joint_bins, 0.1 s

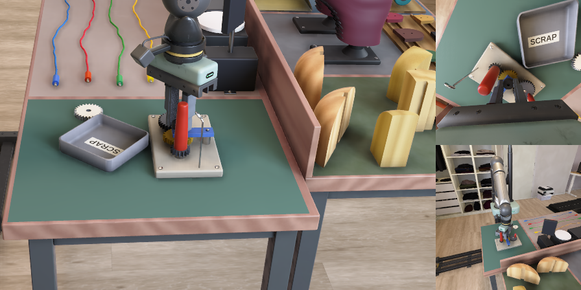R joints 14 35 8 102 -7 44 134, 556 -71 59, 0 0 -100, -69 73 0, 20. Torso joints 453. Camera 426 -1066 642, 17 83 -53, 99 -15 8

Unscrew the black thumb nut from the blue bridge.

136 129 139 128 119 129 95 0 128
